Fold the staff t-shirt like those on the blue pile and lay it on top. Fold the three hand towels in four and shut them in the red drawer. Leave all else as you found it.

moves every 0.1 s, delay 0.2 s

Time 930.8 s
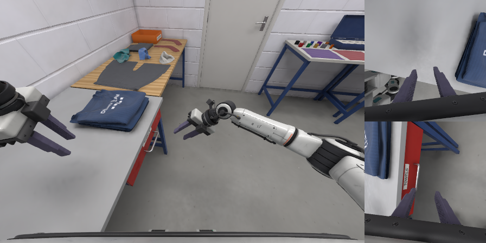C548 R499626343436576511575565487053e599572286 L412584302498600508473492596046e365531240 E500548

R531491490499500497500
R532492489499500498500
R532494488499500498500
R532496488499499497500
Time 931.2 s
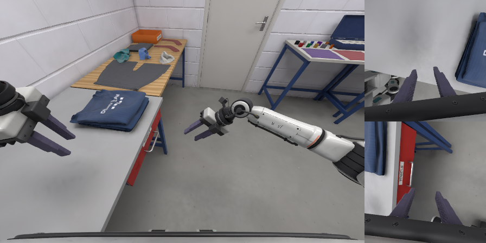C548 R514621338439578511577562486057e612567279 L412584302498600508473492596046e365531240 E500548

R529497490
R525498491500500498503
R519499492
R513500494499500499500
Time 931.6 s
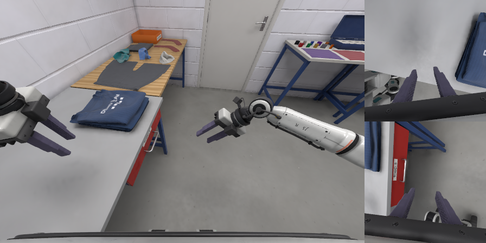C548 R526620334441580510579560487057e619564274 L412584302498600508473492596046e365531240 E500548

R507500498
R502500500
hold
hold
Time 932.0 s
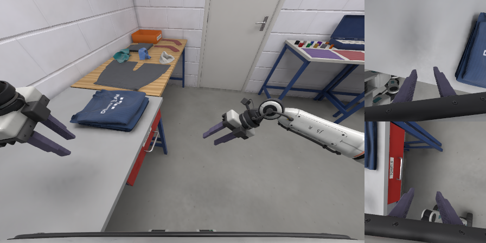C548 R532619332443581510580558486060e622562270 L412584302498600508473492596046e365531240 E500548

hold
hold
hold
hold
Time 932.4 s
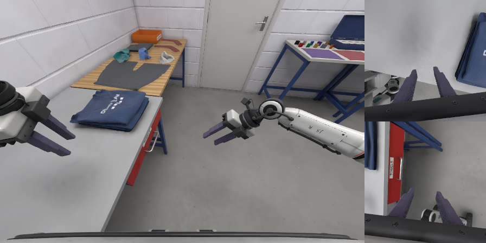C548 R532619332443581510580558486060e622562270 L412584302498600508473492596046e365531240 E500548

hold
hold
hold
hold
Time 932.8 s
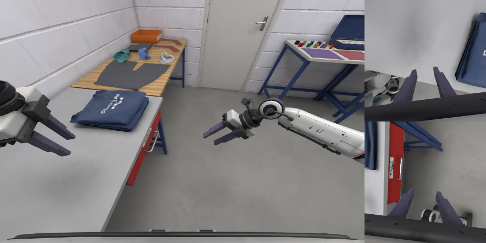C548 R532619332443581510580558486060e622562270 L412584302498600508473492596046e365531240 E500548

done
